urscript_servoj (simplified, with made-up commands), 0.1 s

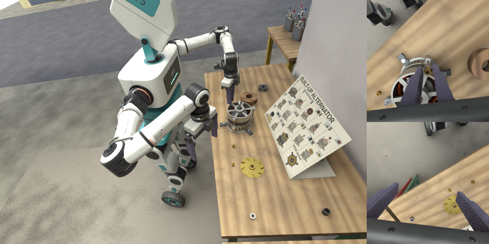R joints 116 68 -93 119 -71 103 -103, 359 -299 248, 0 0 -100, 40 91 0, 128. L joints 92 36 -88 112 -88 92 -120, 404 121 133, 0 0 -100, 28 96 0, 22. Torso joints 397. Base. Camera 521 -756 887, -32 63 -71, 94 29 -16
right: servoj([2.0327, 1.1860, -1.6280, 2.0837, -1.2323, 1.8060, -1.7929])
right: rq_move(0)
left: servoj([1.6037, 0.6279, -1.5441, 1.9535, -1.5281, 1.6021, -2.0959])
left: rq_move(211)
set_torso([0.397])
set_base([0.000, 0.000, 0.0000])

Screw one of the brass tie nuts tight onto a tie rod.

left: servoj([1.6173, 0.6284, -1.5604, 1.9541, -1.5216, 1.5901, -1.6338])
